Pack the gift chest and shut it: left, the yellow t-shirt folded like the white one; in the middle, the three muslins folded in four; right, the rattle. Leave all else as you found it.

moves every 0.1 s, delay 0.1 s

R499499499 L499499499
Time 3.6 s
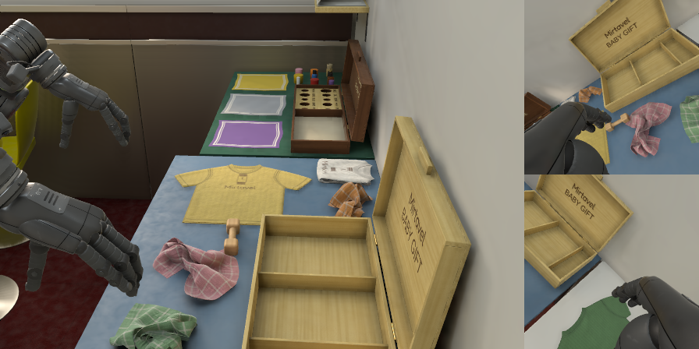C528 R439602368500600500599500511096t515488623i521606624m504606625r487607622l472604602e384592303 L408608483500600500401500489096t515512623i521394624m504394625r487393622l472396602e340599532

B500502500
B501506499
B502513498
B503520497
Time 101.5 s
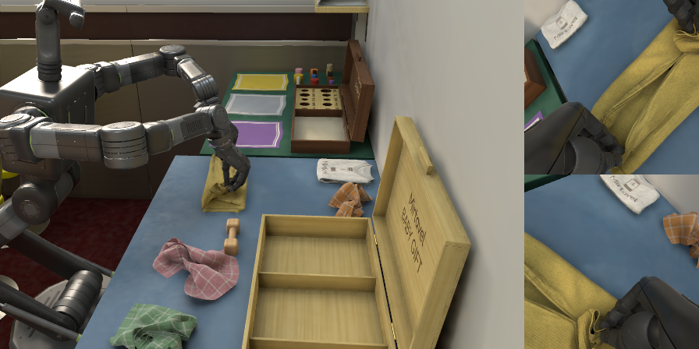C528 R469684575470595503595530503000t513539625i520550625m502549626r487547621l472549609e415621507 L457686630470596502407471520000t513459625i520449626m503449626r487453622l472451609e412627704

R506498498 L501499499
R506499498
R505499498 L500499499
R503499499
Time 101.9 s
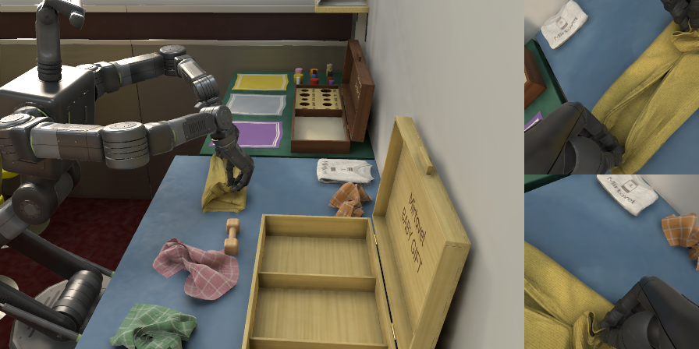C528 R472684574470595503595530504000t513539625i520550625m502549626r487547621l472549609e416621508 L458686629470595502407471520000t513459625i520449626m503449626r487453622l472451609e413627704

R502498499500500499500
hold
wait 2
L500499500
hold
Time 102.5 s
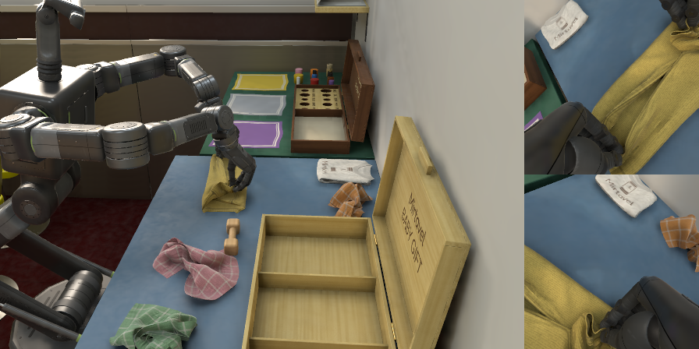C528 R473684574471596503596529504000t513539625i520550625m502549626r487547621l472549609e416621508 L458686629470595502407471520000t513459625i520449626m503449626r487453622l472451609e413627704

Rt506536483i499482492m503490495r500501500l500501500 Lt506466483i499519491m502510494l500499500
R500499499t504523490i500493497m502497497r500506501l499506501 Lt504478491i500510496m501503497r500495500l499495501
Rt502502497i501506499m502509499r500512501l499511501 L500498499t502499497i500495499m500493499r500488500l499490501
R501499500t502490499i500513500m501514500r500514501l500514500 Lt501511499i500490500m500489499r500485500l500484501
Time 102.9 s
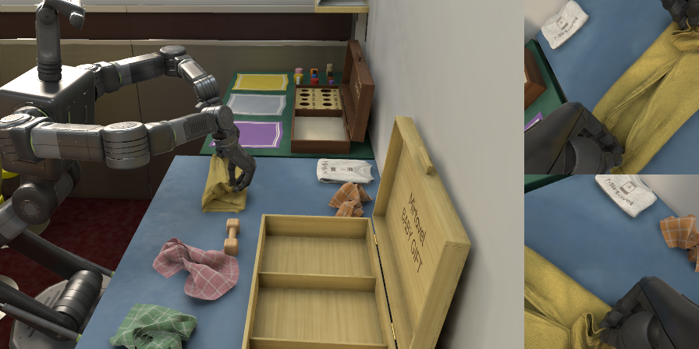C528 R473684574471596503596529504000t514540625i521552626m502551625r487551622l472553610e416622508 L458686629470595502407471520000t514457625i522448626m504447626r487450622l472448610e413627704

R501498500t501487500i500515500m501513500r501509500l500509500 L500498499t501515500i499487500m500489499l501489499
Ri500510500m501509500r500507499l501506499 L500498499i500490500m500493500r500494500l501493499
R501498499t500496500i500503500m501503500l501504500 Lt500505500i500497499m500498500
R501498499r500503500 L500498499t500501500
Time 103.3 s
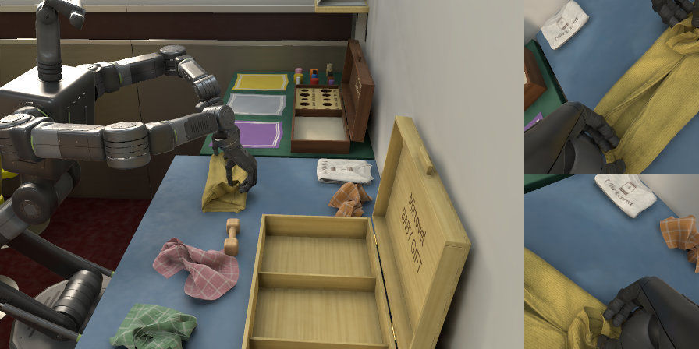C528 R474684574471596503596529504021t515529624i521566625m504565625r488562622l472564610e416622509 L459685629470595502407471520019t515470624i521436626m504436625r487437622l472435609e413627704

R501498499i500499500l500502500 L500498500t500499500i500501500
hold
hold
L499499499
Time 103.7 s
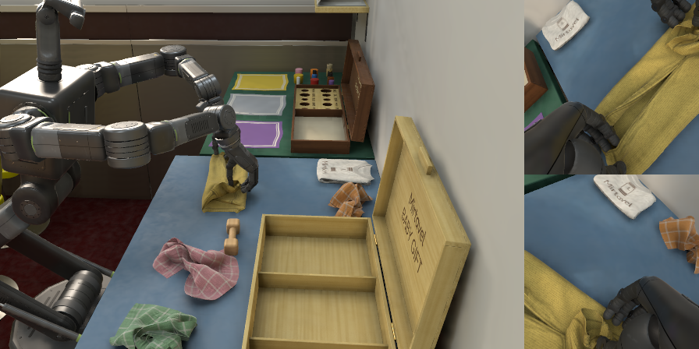C528 R474684574471596503596529504022t515528624i521565625m504565625r488565622l472567609e416621509 L459685629470595502407471520019t515470624i521436625m504436625r487436622l472434609e413627704

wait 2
R503499498 L502499499t500502500i500498500m500498500r500498500l500498500
R508499497 L505499499t500506500i500494500m500494500r500494500l500494500
R511499497 L507499499
R513499496 L509498499500501500500
R510496496500500498500 L508495499499503498500
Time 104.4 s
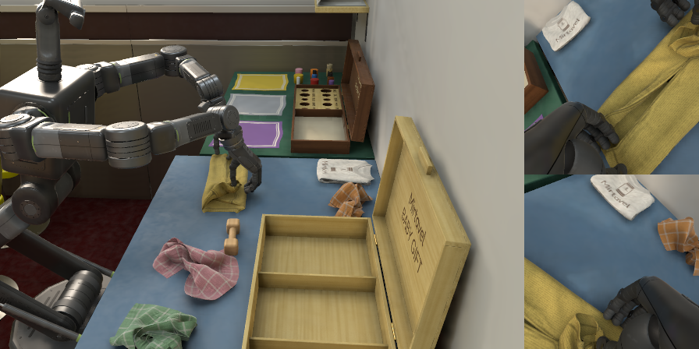C528 R478684573471596503596529504022t515528624i521565625m504565625r488565622l472567609e417622510 L461685629470595502407471520029t515475624i521431625m504431625r487431622l472429609e414627703

R506493496500500496500 L506491499499506496500
R503488496499500494500 L503487501498510493500
R501486496499500492500 L502484501496513492500
R500485497499500492500 L501484502496515492500
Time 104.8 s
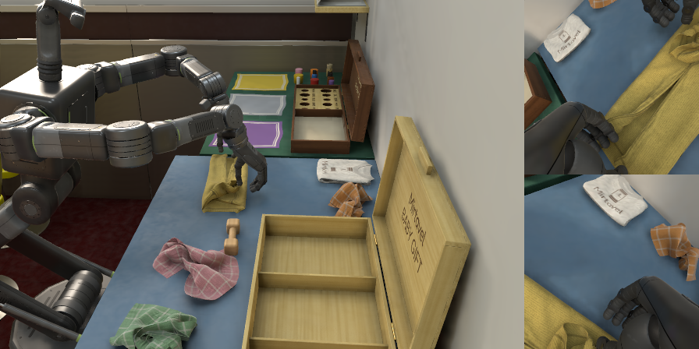C528 R482680572477597502597523503022t515528624i521565625m504565625r488565622l472567609e416620509 L465682629477597503408478531031t515476624i521430625m504430625r487430622l472428609e412627705

R499485496499500493500 L500486502497515493500e491497510
R498485494500499494500 L499488502497514495500
R497486493500499495500 L499489501497513496500
R496486492500499496500 L499490501498513496500
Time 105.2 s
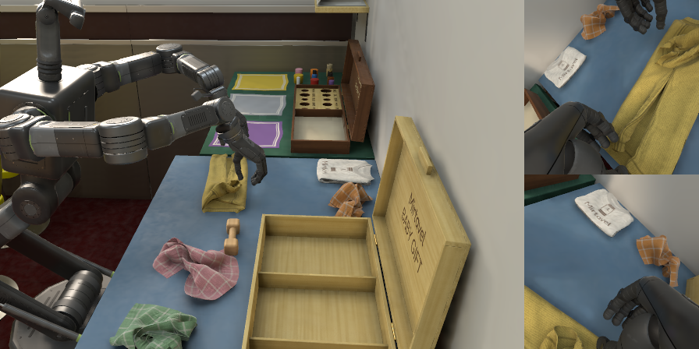C528 R482676571486599501599514504022t515528624i521565625m504565625r488565622l472567609e414618507 L465677630486599502414487549031t515476624i521430625m504430625r487430622l472428609e409626708

R495487491500499496500 L499490501498513496500
R495487489500498496500 L498490501498513496500
R494486488500497496500e491491487 L498491501498513497500
R492486487500497496500 L498492502499513497500
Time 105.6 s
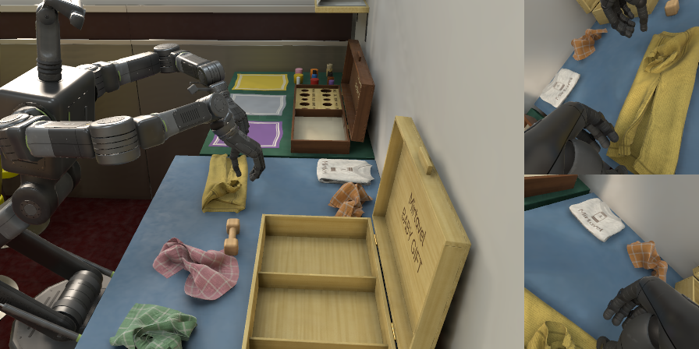C528 R481670567492600501599508506022t515528624i521565625m504565625r488565622l472567609e411615502 L465673631492600501424493565031t515476624i521430625m504430625r487430622l472428609e406626711

R491487486500496497500 L498491501499513497500
R491486484500496497500 L498492501499514497500
R490486483500496498500 L499493501499514497500
R488486482500495498500 L499493501499514498500
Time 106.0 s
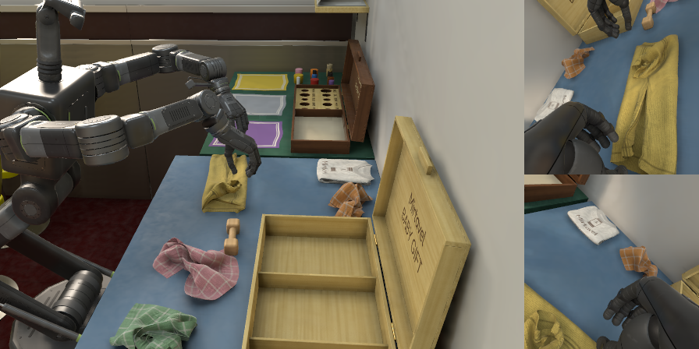C528 R477664560497600500599503512022t515528624i521565625m504565625r488565622l472567609e405612493 L465670632497600500440498580031t515476624i521430625m504430625r487430622l472428609e405628712

R488486482500495498500 L498493501500514498500
R489487482500495499500 L498494501500513498500e501498499
R490489485500496499500 L497496501500511499500
R492492489500497499500 L498497501500507500500
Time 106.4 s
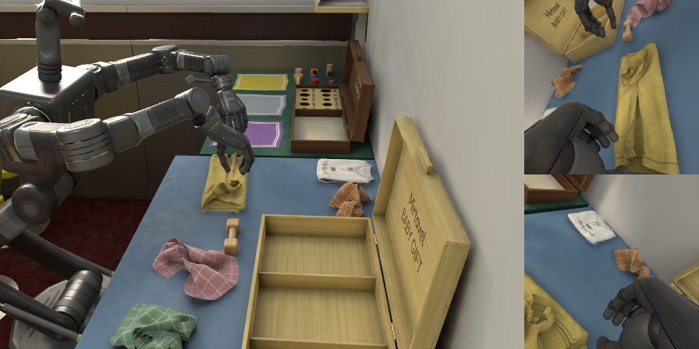C528 R473659553499600500598500519022t515528624i521565625m504565625r488565622l472567609e399611485 L465668632500600500457500590031t515476624i521430625m504430625r487430622l472428609e405627712

R494494493500498500500 L498498500500505500500
R496496496
hold
hold
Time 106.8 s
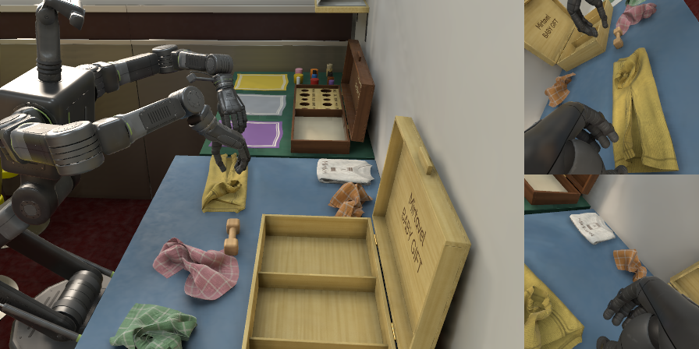C528 R471657550500600500598500521022t515528624i521565625m504565625r488565622l472567609e397611483 L465667632500600500463500593031t515476624i521430625m504430625r487430622l472428609e405628712

hold
R500501504500501500500t500496500i500504500m500504500r500504500l500504500
R500502509500503500500
R501505515500506500500
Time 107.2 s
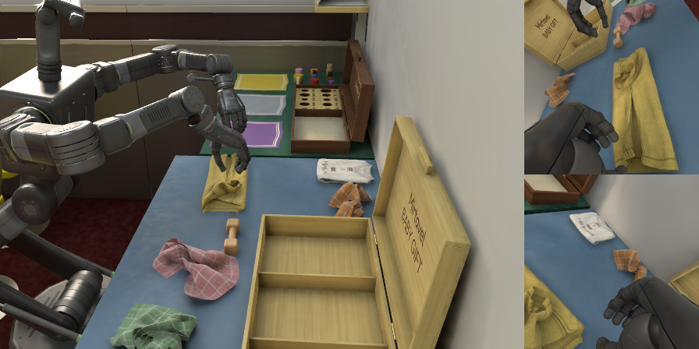C528 R471658551500600500598500520026t515526624i521567625m504567625r488567622l472569609e397611484 L465667632500600500463500593031t515476624i521430625m504430625r487430622l472428609e405628712

R502507519499508499500
R502510523499510500500
R502512525500510500500
R502514524500510500500
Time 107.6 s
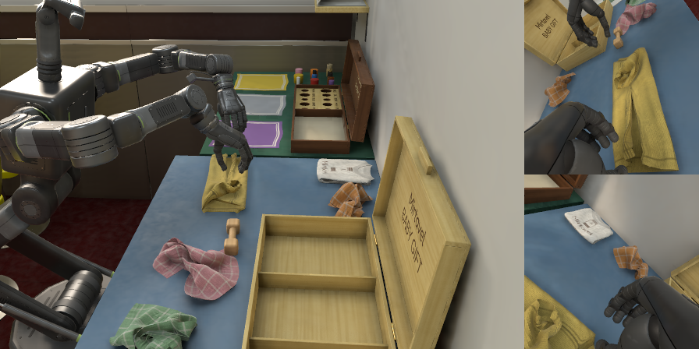C528 R473662561500600500600500506029t515525624i521569625m504569625r488569622l472571609e405611493 L465667633500600500463500593031t515476624i521430625m504430625r487430622l472428609e405628712

R502516522500509499500
R501517519500507499500
R501517515500506500500
R500518512500505500500
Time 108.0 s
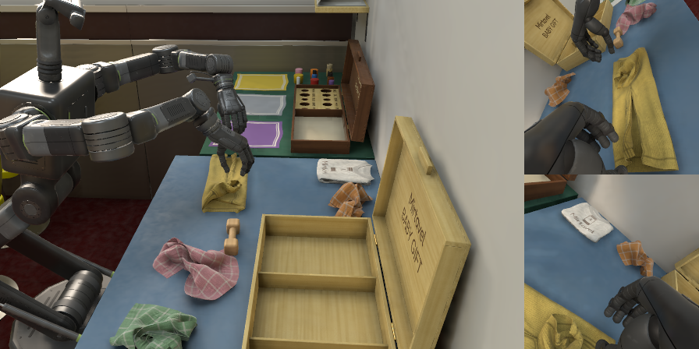C528 R474670570500600500600500495029t515525624i521569625m504569625r488569622l472571609e411613501 L465667633500600500463500593031t515476624i521430625m504430625r487430622l472428609e405628712

R500519509500503500500
R500521506
R500521503
R499520501
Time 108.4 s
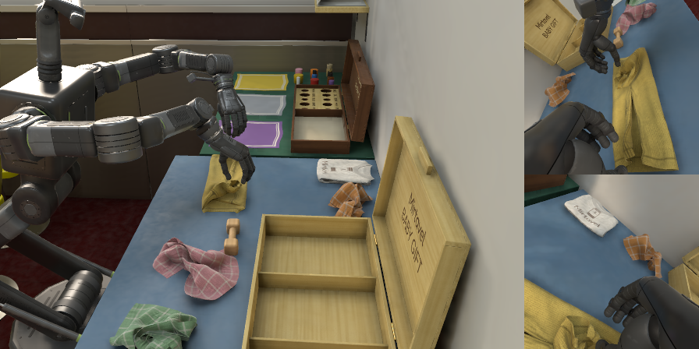C528 R474678573500600500600500492029t515525624i521569625m504569625r488569622l472571609e413616504 L465667633500600500463500593031t515476624i521430625m504430625r487430622l472428609e405628712

R499518501e503506504
R499514501e502506502
R499509500e501504501
hold
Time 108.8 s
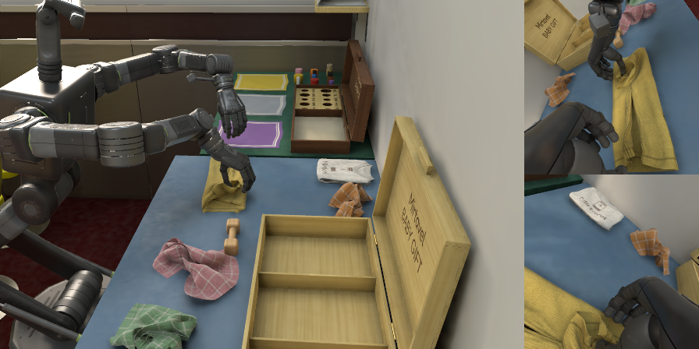C528 R474685573500600500600500492029t515525624i521569625m504569625r488569622l472571609e414620505 L465667633500600500463500593031t515476624i521430625m504430625r487430622l472428609e405628712

hold
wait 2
R499499499t500502500i500497500m500497500r500497500l500497500
Rt500504500i500495500m500495500r500495500l500495500
Ri500495500r500495500l500495500
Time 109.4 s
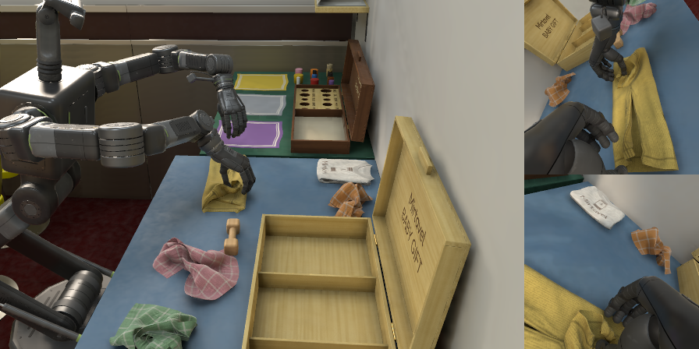C528 R474685573500600500600500492027t515526624i521567625m504567625r488568622l472569609e414620505 L465667633500600500463500593031t515476624i521430625m504430625r487430622l472428609e405628712

Rt500504500i500495500m500495500r500495500l500495500
Ri500495500m500495500r500495500l500494500
Rt500503500i500495500m500495500r500495500l500494500
Rt500503500i500494500m500495500r500495500l500494500
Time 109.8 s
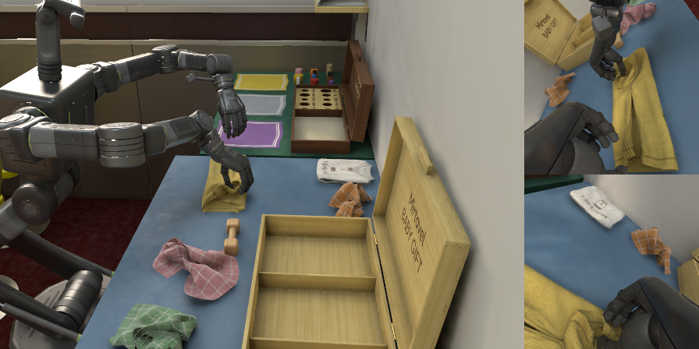C528 R474685573500600500600500492017t515530624i521562626m504562625r488562622l472563609e414620505 L465667633500600500463500593031t515476624i521430625m504430625r487430622l472428609e405628712

Rt500504500i500494500m500495500r500495500l501494500
Rt500504500i500494500m500495500r500495500l501494500
Rt500504500i500494500m500495500r500494500l500494500
Rt500504500i500494499m500495500r500494500l500494500
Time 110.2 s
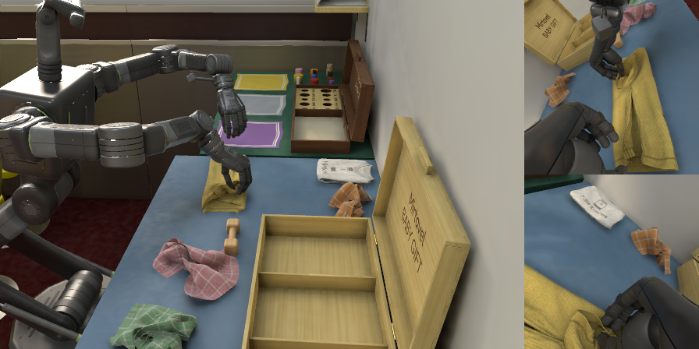C528 R474685573500600500600500492006t515534624i521554626m504555625r488555622l473555609e414620505 L465667633500600500463500593031t515476624i521430625m504430625r487430622l472428609e405628712

Rt500504500i500494498m500495500r500494500
Rt500505500m500495500
Rt500506500m500496500
Rt500507500
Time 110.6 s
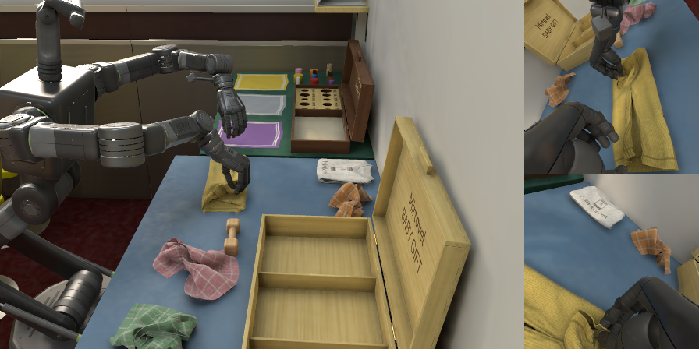C528 R474685573500600500600500492000t515536625i522550625m504549626r488548622l472550610e414620505 L465667633500600500463500593031t515476624i521430625m504430625r487430622l472428609e405628712

Rt500510497i499495498m500497498
Rt502523491i498488495m501493496
Rt504533484i497481492m501490494r500499500
Rt504535482i497480491m501489494
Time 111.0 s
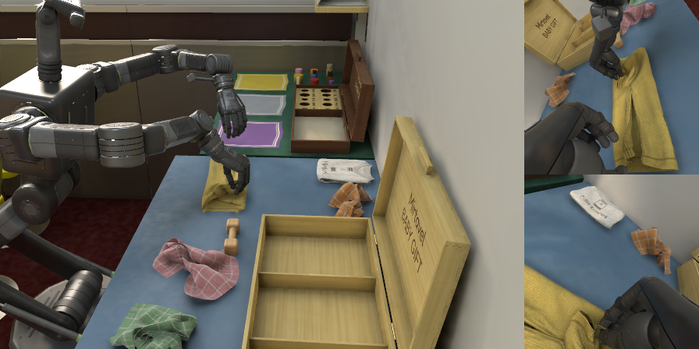C528 R474685573500600500600500492000t515538625i522551626m505548626r488548622l472549609e414620505 L465667633500600500463500593031t515476624i521430625m504430625r487430622l472428609e405628712

hold
Rt504535483m501491495
Ri496480491
hold
hold
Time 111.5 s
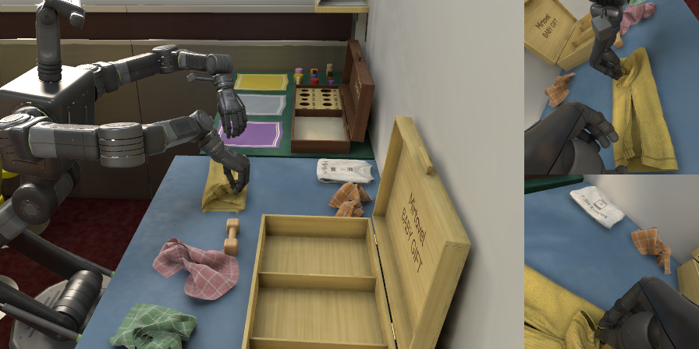C528 R474685573500600500600500492000t515539625i523550626m503545624r488547622l472549609e414620505 L465667633500600500463500593031t515476624i521430625m504430625r487430622l472428609e405628712

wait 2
R498496499500501500500
R497492499
R496487499
R494484498
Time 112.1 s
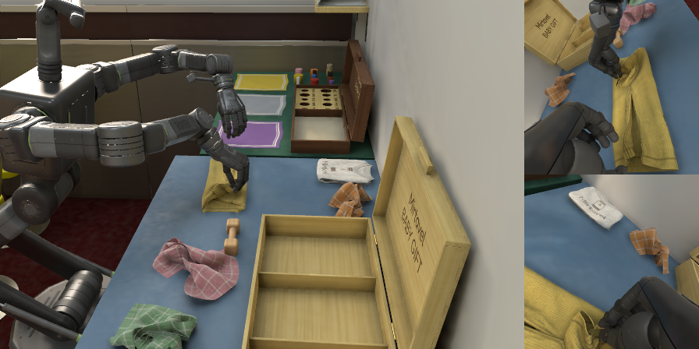C528 R473683573500600500600500491000t515539625i523550626m503545624r488547622l472549609e414618505 L465667633500600500463500593031t515476624i521430625m504430625r487430622l472428609e405628712

R491480498500501499500
R489479498
R486479499
R484479500
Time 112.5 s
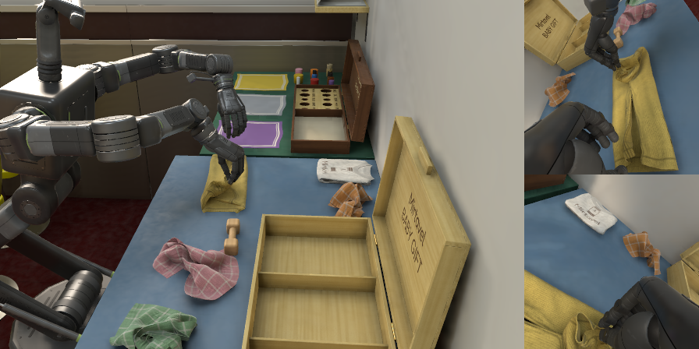C528 R469675573501600500600499491000t515539625i523550626m503545624r488547622l472549609e412614503 L465667633500600500463500593031t515476624i521430625m504430625r487430622l472428609e405628712

R481481500
R479482500
R478485500
R479486500
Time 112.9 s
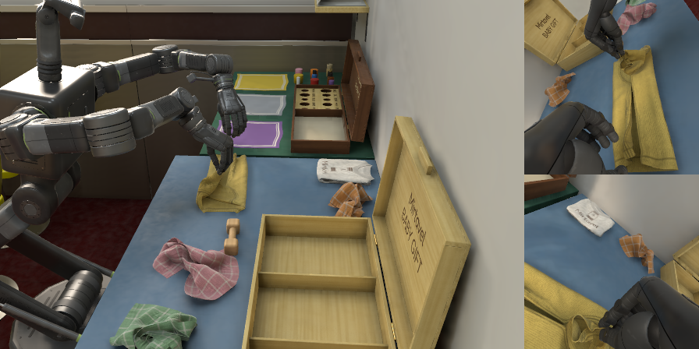C528 R461668573501600500600499491000t515539625i523550626m503545624r488547622l472549609e409610501 L465667633500600500463500593031t515476624i521430625m504430625r487430622l472428609e405628712

R478489500
R477489500
R476491501
R476492501
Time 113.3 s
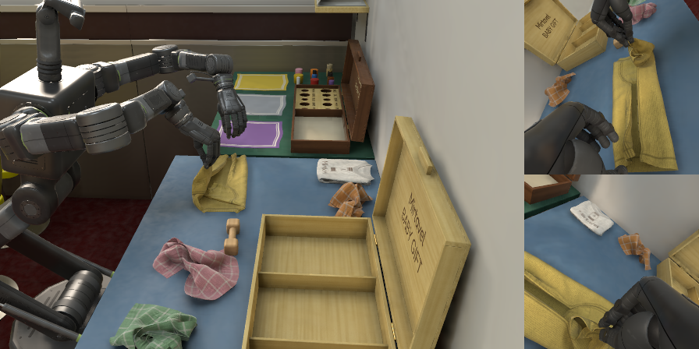C528 R452664573501600500600499491000t515539625i523550626m503545624r488547622l472549609e407607499 L465667633500600500463500593031t515476624i521430625m504430625r487430622l472428609e405628712

R478494501
R481495500
R485497500
R489498500
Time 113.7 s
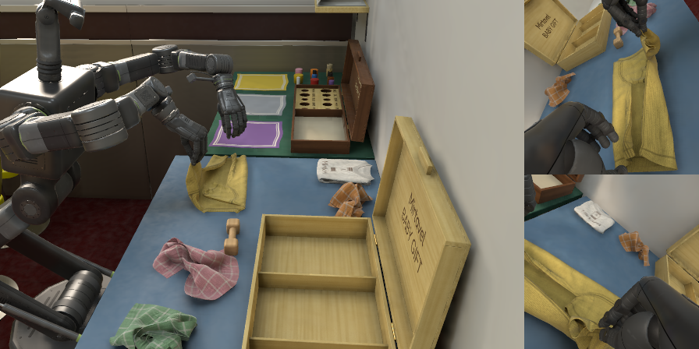C528 R444662574501600500600499491000t515539625i523550626m503545625r488547622l472549609e406605498 L465667633500600500463500593031t515476624i521430625m504430625r487430622l472428609e405628712

hold
hold
hold
hold
hold
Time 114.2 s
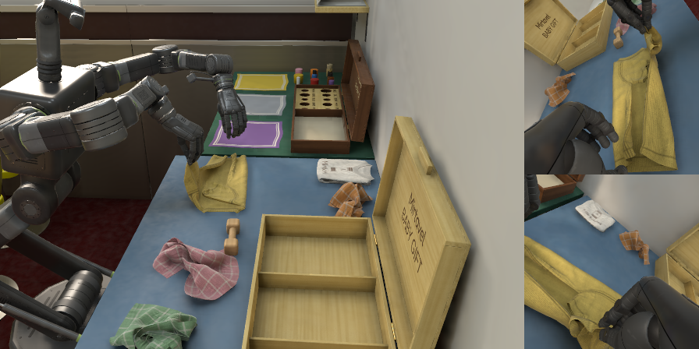C528 R443662574501600500600499491000t515539625i523550626m503545625r488547622l472549609e406605498 L465667633500600500463500593031t515476624i521430625m504430625r487430622l472428609e405628712

hold
R502499499501499501500
R506499499501499502500
R510499498501499503500
R514499497501498504500
